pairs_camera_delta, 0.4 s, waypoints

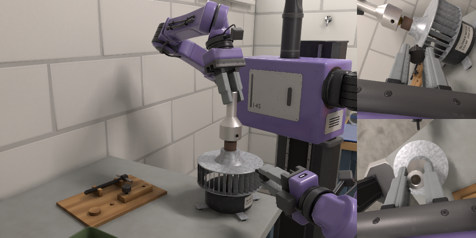R 134 -52 817, 21 97 -11, -85 13 -50, 25. L 196 127 726, -42 -22 88, 19 92 33, 23. Camera 440, 0 -97 -24

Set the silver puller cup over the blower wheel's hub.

R: position x=+0 y=+25 z=+6 grip=-24 | L: position x=+0 y=+0 z=+0 grip=-23
